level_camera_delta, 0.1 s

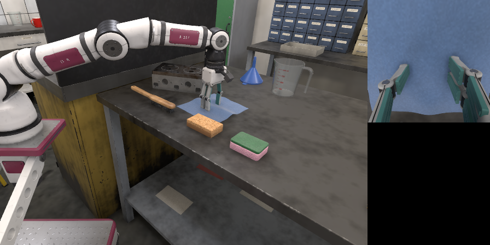R 119 402 845, 0 100 1, -77 1 -64, 60. Camera 1281, 1 50 86, 100 -1 0

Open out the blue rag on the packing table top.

R500505500500500500500
